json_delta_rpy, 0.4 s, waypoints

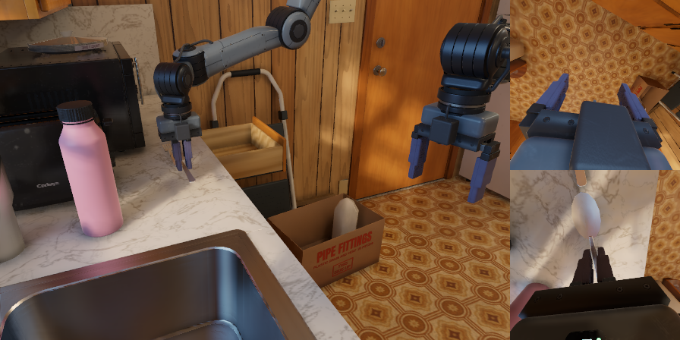R 550 -275 966, 0 0 -100, -98 22 0, 13. L 309 242 1054, 0 0 -100, 0 -100 0, 94. Base. Camera 870 517 1343, -50 -75 -43, -82 57 -2

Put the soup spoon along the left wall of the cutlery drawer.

{"right": {"position": {"x": -90.0, "y": -74.9, "z": 6.5}, "rotation": {"roll": -6.8, "pitch": -10.1, "yaw": 24.0}, "grip": 0.00}, "left": {"position": {"x": 0.0, "y": 0.1, "z": 0.0}}, "base": {"forward": 0.1, "left": 0.1, "turn_left": 0.0}}
